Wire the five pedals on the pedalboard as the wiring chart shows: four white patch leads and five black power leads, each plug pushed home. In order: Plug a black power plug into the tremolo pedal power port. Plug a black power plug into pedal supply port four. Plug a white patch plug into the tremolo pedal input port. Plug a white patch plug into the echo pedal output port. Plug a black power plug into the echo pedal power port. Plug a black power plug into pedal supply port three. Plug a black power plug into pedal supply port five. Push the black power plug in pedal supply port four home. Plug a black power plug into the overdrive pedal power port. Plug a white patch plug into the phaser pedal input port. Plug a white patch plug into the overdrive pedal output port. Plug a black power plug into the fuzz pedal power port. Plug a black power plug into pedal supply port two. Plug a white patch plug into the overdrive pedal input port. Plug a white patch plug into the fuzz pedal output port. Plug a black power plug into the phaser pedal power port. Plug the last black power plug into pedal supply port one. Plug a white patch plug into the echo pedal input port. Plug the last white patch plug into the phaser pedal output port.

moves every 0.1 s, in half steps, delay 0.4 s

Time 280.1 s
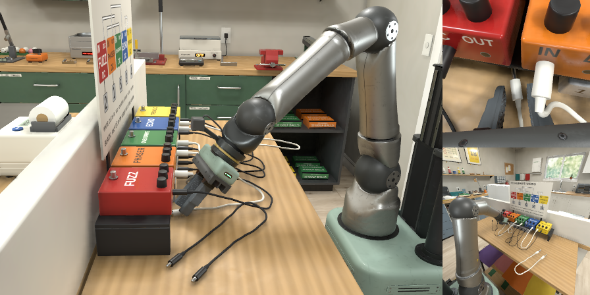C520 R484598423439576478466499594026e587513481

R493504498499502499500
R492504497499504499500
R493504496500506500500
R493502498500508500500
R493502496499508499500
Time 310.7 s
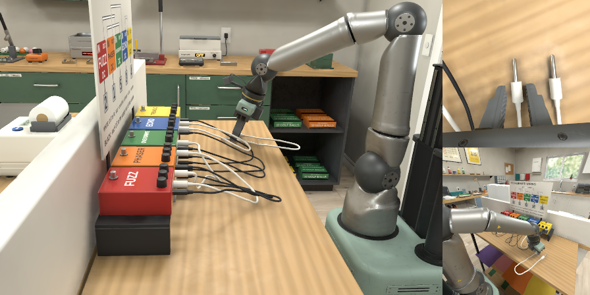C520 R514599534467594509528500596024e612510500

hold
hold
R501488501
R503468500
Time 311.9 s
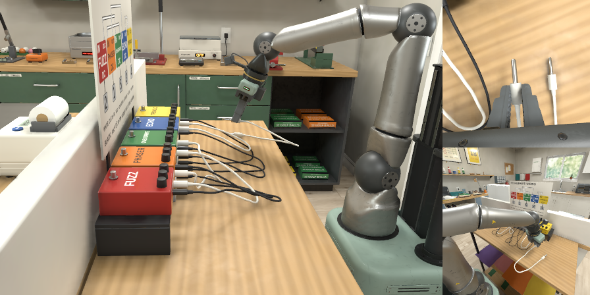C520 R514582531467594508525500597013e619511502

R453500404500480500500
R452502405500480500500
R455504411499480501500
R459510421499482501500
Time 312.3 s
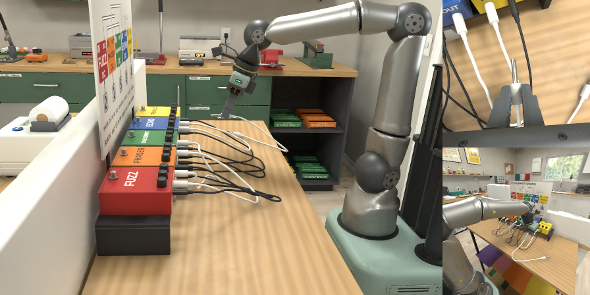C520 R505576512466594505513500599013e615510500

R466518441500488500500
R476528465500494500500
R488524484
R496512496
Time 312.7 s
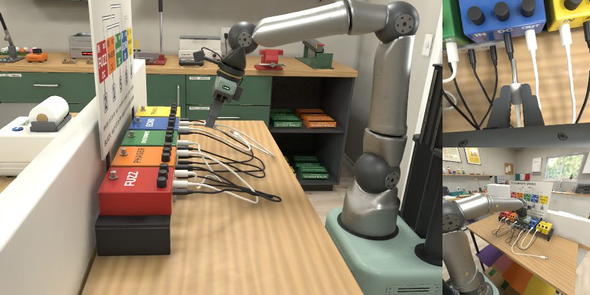C520 R495576492466594499497500600013e606510496

R500502500
hold
hold
R492500500
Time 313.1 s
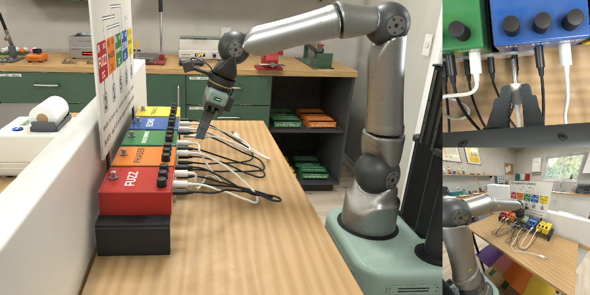C520 R490581485466594498493500600013e599510492

R480500499
R475500499
R475500499
R476500498
R475500499
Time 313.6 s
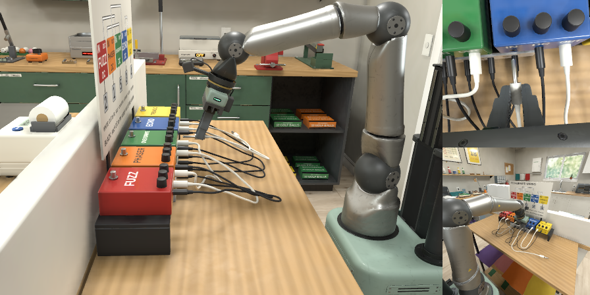C520 R489581485466594498493500600013e598510492

R472500499
R472500499
R469500499500500503500
R472500499
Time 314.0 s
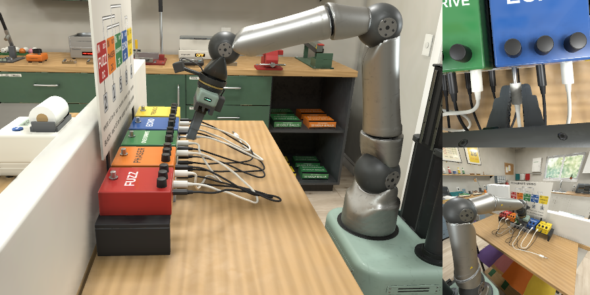C520 R484581485466594498493500600013e593511490

R477500499e488504487
hold
R492498500
R501498501
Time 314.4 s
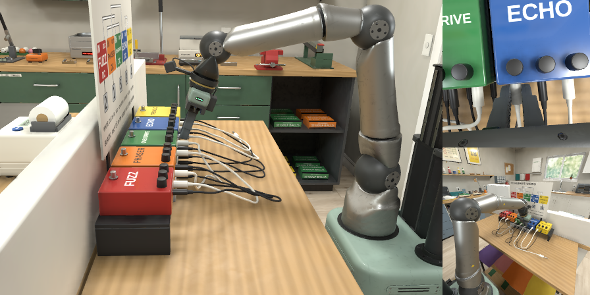C520 R480581485468595498493500600013e588512488

R504498502
hold
hold
R501498501500500500515
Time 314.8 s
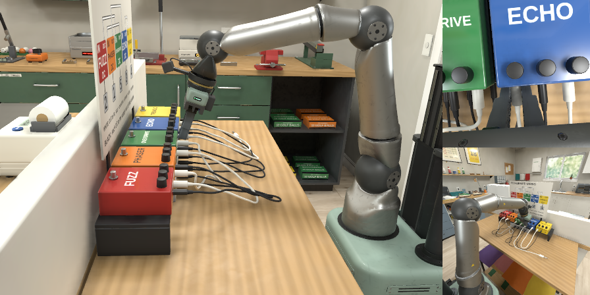C520 R479581485468595498493500600013e587513486

R501494501500500500508
R506478503
R513462505500502500500
R522458518500514500500
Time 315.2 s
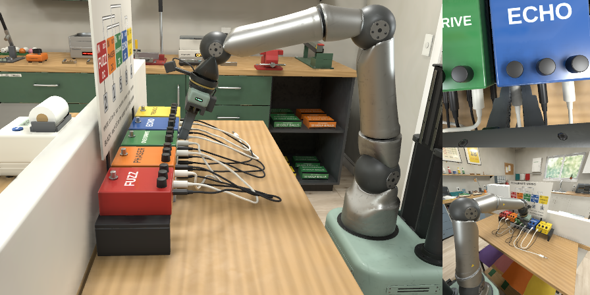C520 R479581485466594498493500600013e589512487

R529466533500526500500
R530480543500532500500
R531494548500534500504
R531500548500536500500
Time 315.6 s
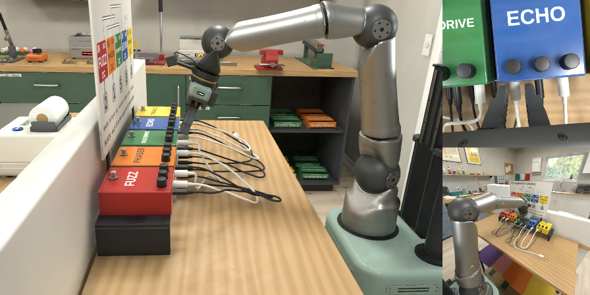C520 R481577485466594498494500600021e591512488

R531500548500536500500
R530502549501536499500
R531500550500536500500
R531500548500536500500
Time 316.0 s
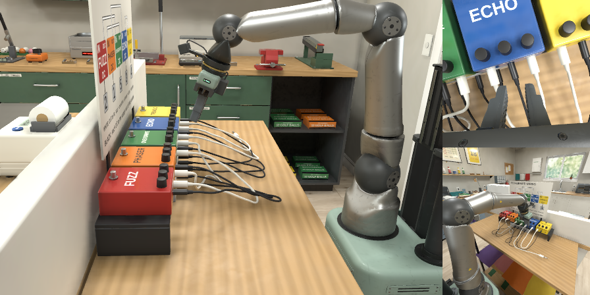C520 R487572494466594506516500599025e598510492

R531498548500536500503
R530500549501536499500
R531500550501536499495
R531500548500536500500
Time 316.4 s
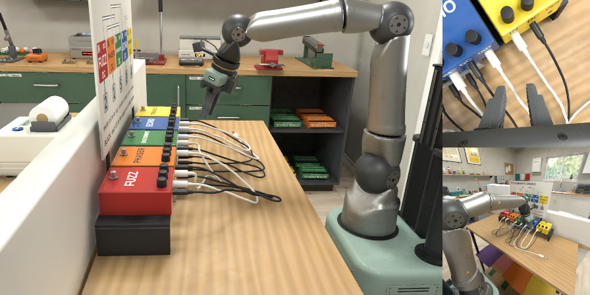C520 R494572505469594515543500590025e603510495

R531500548500536500500
R531500548499536499500
R530500549499536499500
R530500549500536500500
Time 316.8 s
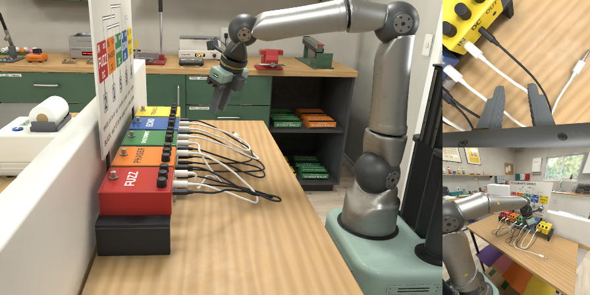C520 R501572516474594523567500575026e606510497

R531500548500534500500
R531502548501534499504
R528510548501534499500
R519542537500524500500
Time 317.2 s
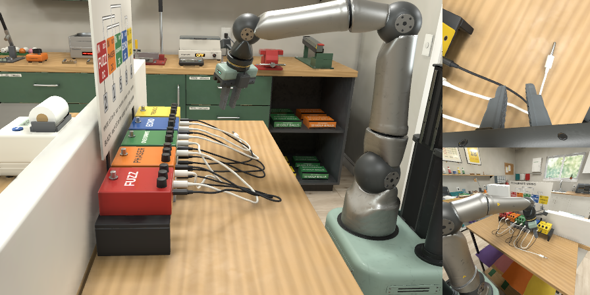C520 R508572527482594528585500553023e608510498

R509572527500514500497
R501570516
R500548508
R500524503
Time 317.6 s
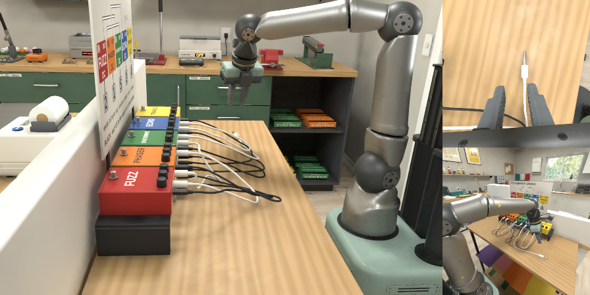C520 R515573537490594533596500529027e608510498

hold
hold
hold
hold
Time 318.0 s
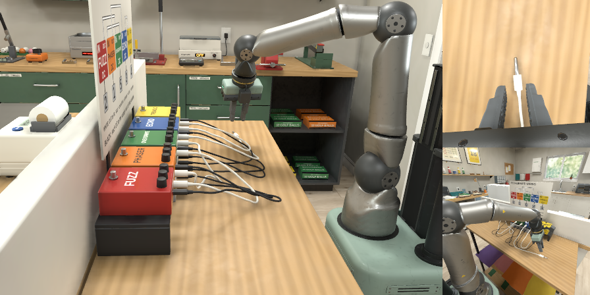C520 R516586542492594533597500523024e605510497

hold
R500514503
R498530504
R500542506
R500548506500498500500
R498540507
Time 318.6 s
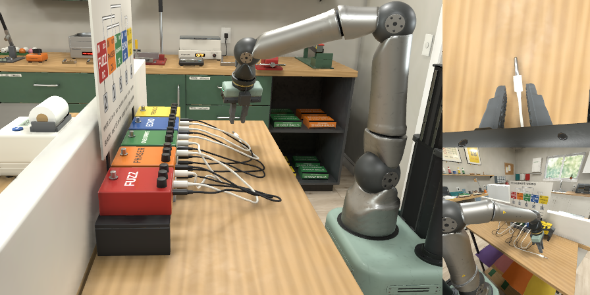C520 R516587542492594533597500523024e604510497

R498528504
R501512501
R500504500
hold
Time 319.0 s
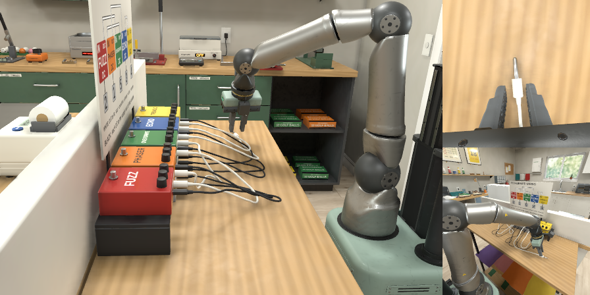C520 R516596543492594533597500524024e601510496

R500500500500500500476
hold
hold
hold
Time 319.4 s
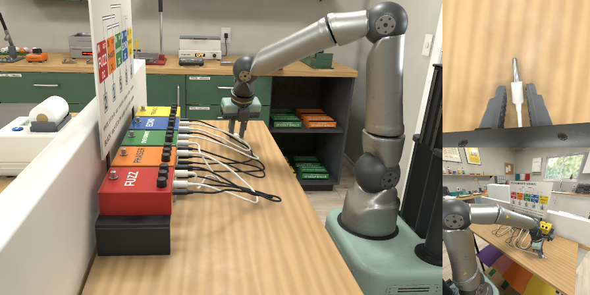C520 R515600543492594533597500524024e599510496

R500496500
R500482500
R500464497
R502442496
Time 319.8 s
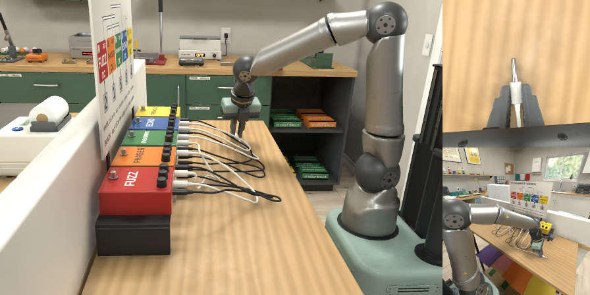C520 R515600543492594533597500524013e599510496

R500426494
R502420493
R502422493
R502438496
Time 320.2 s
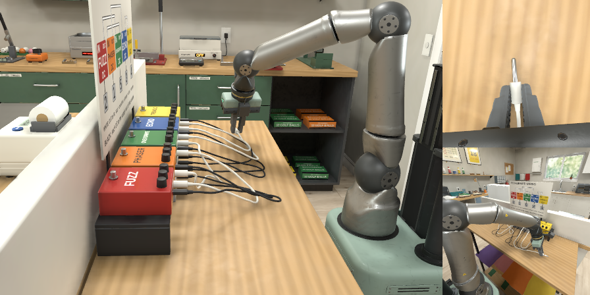C520 R516596543492594533597500524013e601510496

R500458497
R500480500
R500494500
hold
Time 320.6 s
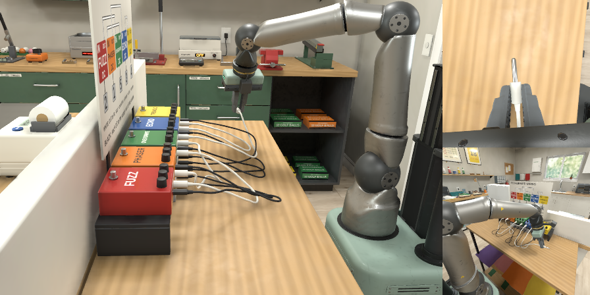C520 R516577541492594533597500524013e607510498

hold
R496500484500494500500
R493500463500484500500
R488500443500476500500
R484500427500470500500
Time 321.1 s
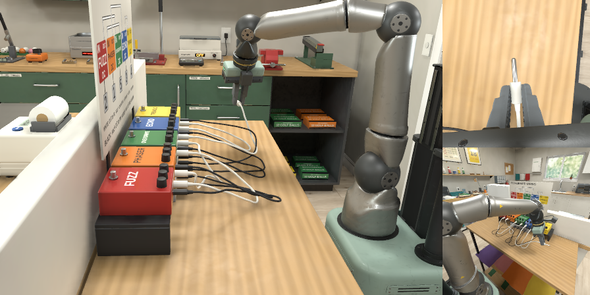C520 R516573541492594533597500524013e608510498

R483500417500466500500
R481500413499464501500e512500510
R480500414499464501500
R481500416500464500500
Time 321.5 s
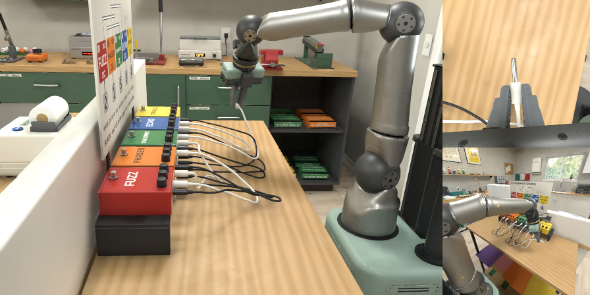C520 R514573532488594532593500537013e610510498

R481500416499464499500
R483500415499464499500
R481502416500464500500
R481500416499464501500
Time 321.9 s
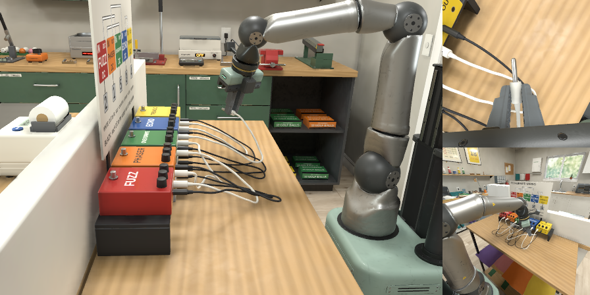C520 R510573513479594527579500561013e612510500

R481500416499464501500
R481500416500464500500
R481500413500464500500
R481500416500466500500
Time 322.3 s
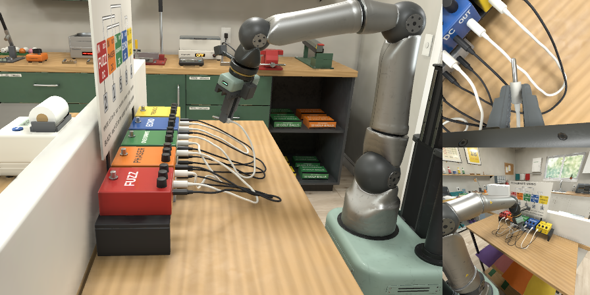C520 R505573494473594520559500581013e610510498

R481500416499464501500
R481500416497464500500
R484500416499466499500
R483506420500466500500
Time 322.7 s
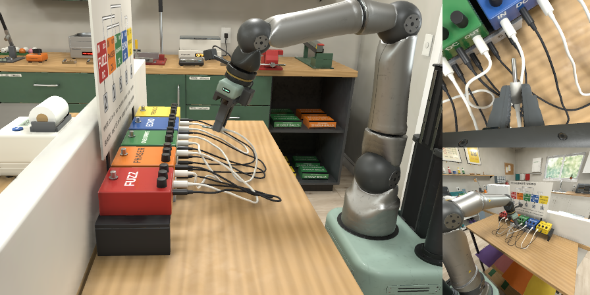C520 R501573475468594512535500594013e607510495

R480516429500470500500
R481526441499476501500
R486536464499484501500
R492534488
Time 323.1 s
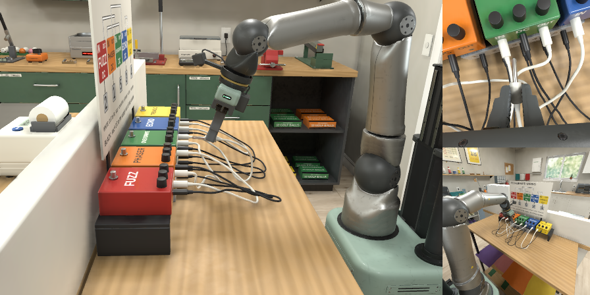C520 R497573456466594503508500600013e601510490

R496522498
hold
R500500500
hold
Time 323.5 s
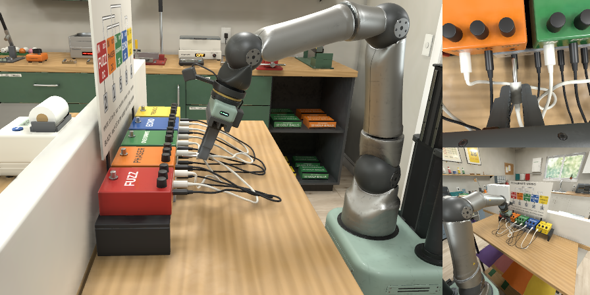C520 R494580446466594497493500600013e595511485

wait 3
R490500498
R480500499
R475500499
R476500498
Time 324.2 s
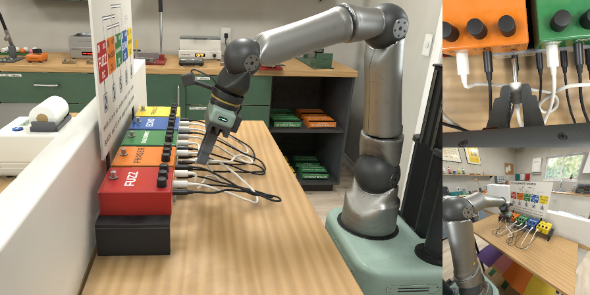C520 R493581446466594497493500600013e594511484

R475500499
R475498499
R472498499
R472500499
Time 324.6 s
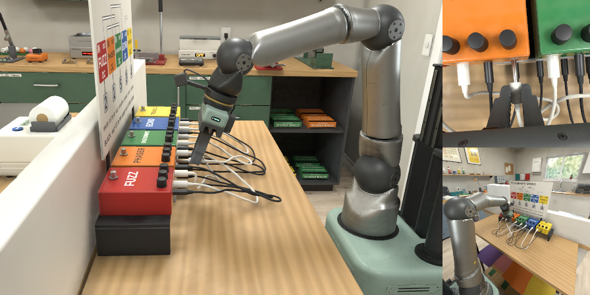C520 R489581445466594497493500600013e592512483

R469500499
R472500499
R477500499
hold
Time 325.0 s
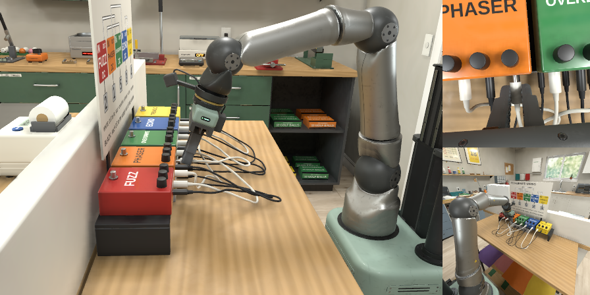C520 R485581445467594497493500600013e587513480

R492500500
R501500501
R504498502
R504498502
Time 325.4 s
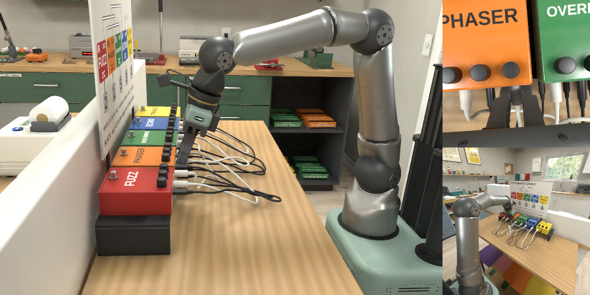C520 R482581445469595498493500600013e584514478

hold
hold
R504498502501500499515
R501494501501500499508
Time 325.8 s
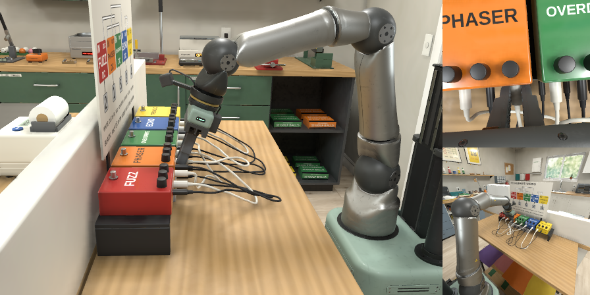C520 R483582445466594497493500600013e586514479

R503480500
R503464500
R506442500
R506426500
R506420500
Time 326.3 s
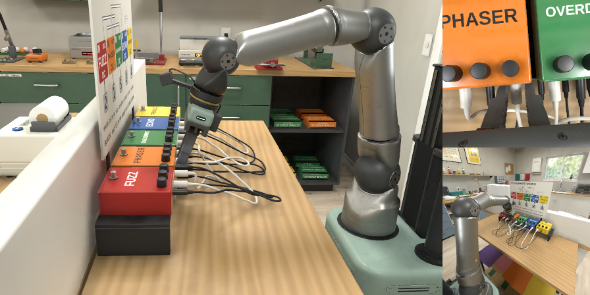C520 R483580445466594498492500600021e586514479

R506420500
R506420500
R507420502500500500506
R513422505
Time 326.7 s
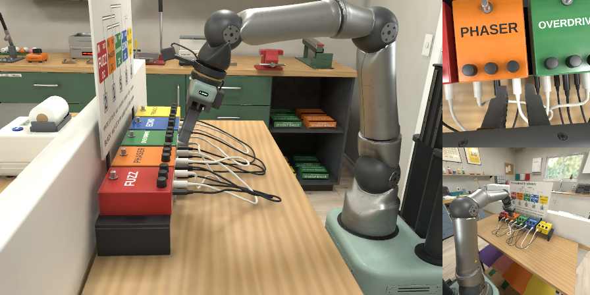C520 R484566445466594498493500600021e587513480

R525428509500500503524
R552454520498500504500
R577482532500500506526
R589496540500500506500
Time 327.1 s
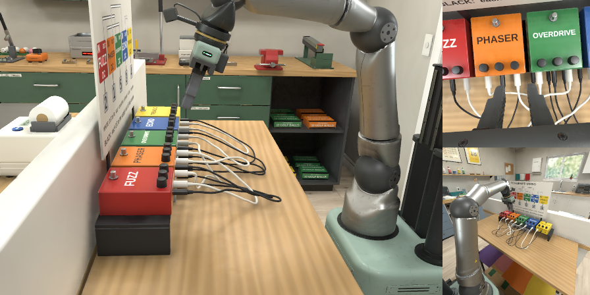C520 R486548445466594497493500600027e587513480

R589500540500500506523
R588502538500500506500e581500572
R580502535500500506510
R561502527
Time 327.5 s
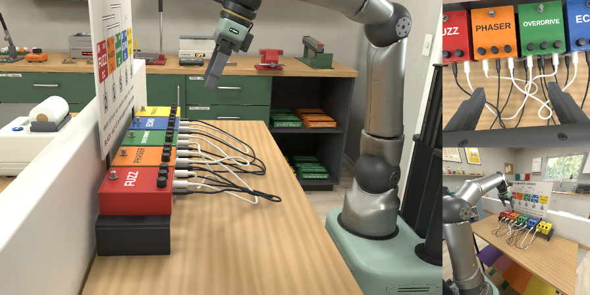C520 R499540451463593497493500600077e597511487

R541502517
R518502508500500500500
hold
R500500500
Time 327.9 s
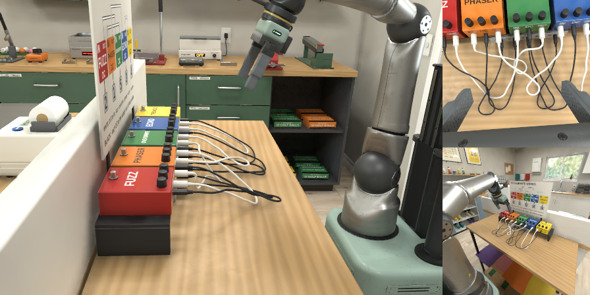C520 R517541459458591496492500600110e616510503

hold
hold
hold
hold
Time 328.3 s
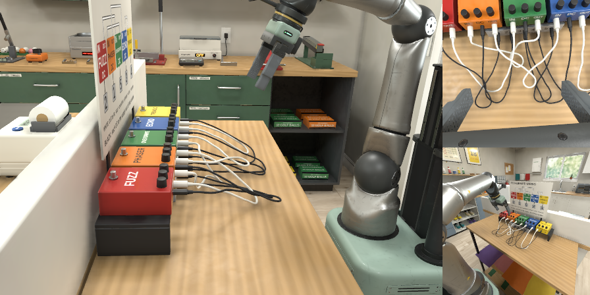C520 R521541460458591497492500600110e621511507

hold
hold
hold
hold
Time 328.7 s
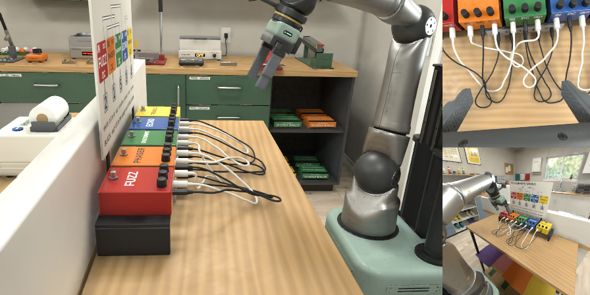C520 R521541460458591497492500600110e621511506

hold
hold
hold
hold
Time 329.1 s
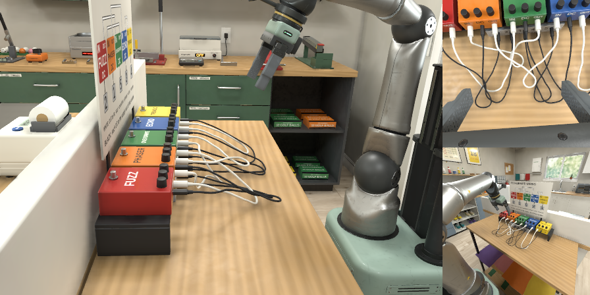C520 R521541460458591497492500600110e621511506

done
